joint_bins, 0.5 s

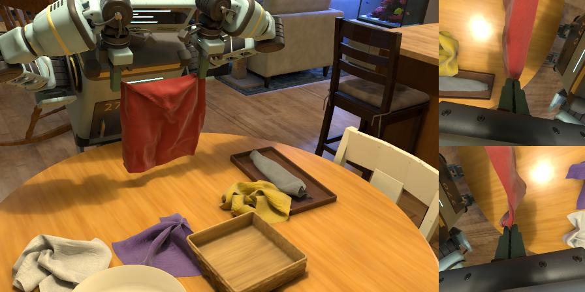R joints 152 32 -79 96 132 -115 -13, 411 -148 322, -23 0 -97, 97 -1 -23, 2. L joints 150 25 -77 92 131 -114 -10, 411 104 324, -24 0 -97, -97 1 24, 2. Torso joints 293. Base. Camera 1450 -469 717, -75 47 -47, 51 86 5

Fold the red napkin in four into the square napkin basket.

138 128 118 122 136 128 119 9 131 126 129 123 132 124 129 8 128 128 128 128
